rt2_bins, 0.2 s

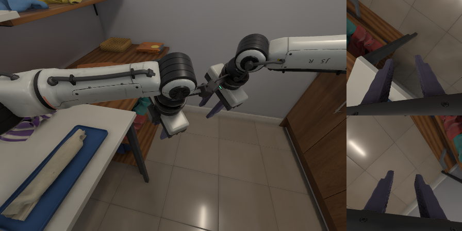R 526 -206 896, 35 12 -93, 88 30 37, 41. L 462 -27 895, 35 12 -93, -88 -30 -37, 42. Base. Head -10 45. Camera 150 -14 1266, 70 -12 -71, -17 -99 0

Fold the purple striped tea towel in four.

0 128 128 128 128 128 128 173 128 128 128 128 128 128 171 151 129 154 128 128
